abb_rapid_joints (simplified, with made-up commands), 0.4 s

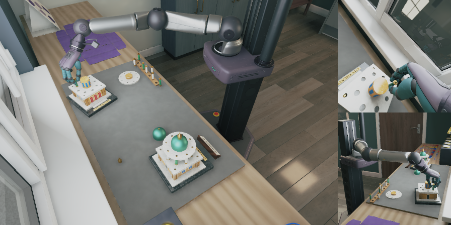R joints 30 88 95 37 -67 60 -39, 799 -32 128, 5 6 -100, 76 65 8, 9, tips 15 35 124, 24 60 125, 6 59 125, -10 42 59, -22 41 54. Torso joints 655. Base. Camera 603 901 798, -18 -66 -73, -96 27 -1
MoveAbsJ [29.9,88.3,94.8,37.4,-67.5,60.3,-38.8], v10, fine, tool0;
g_MoveTo 9.1;
Set_thumb [15.3,35.2,124.3];
Set_index [23.9,59.8,125.5];
Set_middle [6.1,58.9,124.7];
Set_ring [-10.3,41.7,59.3];
Set_little [-21.7,40.5,53.6];
Set_torso [655.0];
Set_base [0.0,0.0,0.0];

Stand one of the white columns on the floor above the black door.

MoveAbsJ [33.3,85.0,94.9,42.8,-67.3,61.6,-34.3], v80, fine, tool0;
g_MoveTo 24.9;
Set_thumb [15.4,27.0,124.3];
Set_index [23.9,66.8,125.5];
Set_middle [6.0,67.6,124.7];
Set_ring [-10.2,39.7,65.1];
Set_little [-21.7,40.5,56.6];
